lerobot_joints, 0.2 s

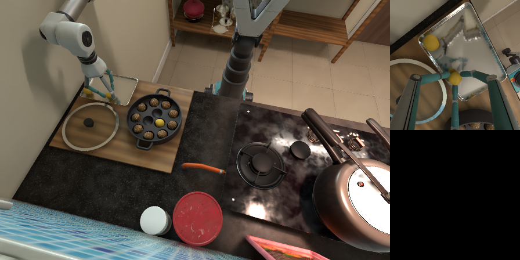R joints 76 92 -76 88 -90 86 64, 423 -586 41, 0 -1 -100, -38 92 0, 30, tips 0 -20 199, 19 11 199, -19 11 199. Torso joints 294. Base. Camera 909 -160 759, -46 -4 -89, -13 99 2
{"j1.pos": 76.5, "j2.pos": 91.6, "j3.pos": -76.0, "j4.pos": 87.7, "j5.pos": -90.0, "j6.pos": 85.8, "j7.pos": 63.7, "grip.pos": 17, "thumb_x.pos": 0.0, "thumb_y.pos": -20.2, "thumb_z.pos": 199.0, "index_x.pos": 18.9, "index_y.pos": 10.9, "index_z.pos": 199.4, "middle_x.pos": -19.0, "middle_y.pos": 11.1, "middle_z.pos": 199.2, "t1.pos": 293.6, "forward.pos": 0.0, "left.pos": 0.0, "turn_left.pos": 0.0}

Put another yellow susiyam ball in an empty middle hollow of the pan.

{"j1.pos": 76.5, "j2.pos": 91.6, "j3.pos": -76.0, "j4.pos": 87.7, "j5.pos": -90.0, "j6.pos": 85.7, "j7.pos": 63.7, "grip.pos": 8, "thumb_x.pos": 0.0, "thumb_y.pos": -15.5, "thumb_z.pos": 197.7, "index_x.pos": 11.5, "index_y.pos": 7.3, "index_z.pos": 196.9, "middle_x.pos": -12.6, "middle_y.pos": 7.6, "middle_z.pos": 196.8, "t1.pos": 293.6, "forward.pos": -0.1, "left.pos": 0.0, "turn_left.pos": 0.0}
